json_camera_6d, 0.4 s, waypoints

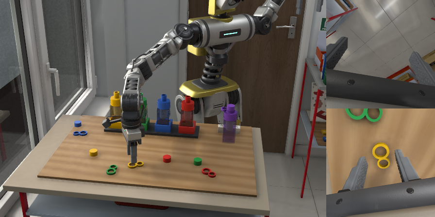R -111 169 1529, -1 91 42, -28 -40 87, 49. L 639 -432 1877, 0 91 42, 88 -20 43, 110. Base. Camera 847, 0 -91 -42
{"right": {"position": [-0.111, 0.169, 1.529], "rotation": [-0.960, 0.113, -0.256, -0.280, -0.404, 0.871], "gripper": 0.049}, "left": {"position": [0.639, -0.432, 1.877], "rotation": [-0.478, -0.368, 0.798, 0.879, -0.199, 0.434], "gripper": 0.110}, "base": [0.000, 0.000, 0.000]}

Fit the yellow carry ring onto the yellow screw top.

{"right": {"position": [-0.111, 0.196, 1.542], "rotation": [-0.962, 0.109, -0.249, -0.272, -0.406, 0.873], "gripper": 0.049}, "left": {"position": [0.639, -0.432, 1.877], "rotation": [-0.478, -0.367, 0.798, 0.879, -0.199, 0.434], "gripper": 0.110}, "base": [0.000, 0.000, 0.000]}
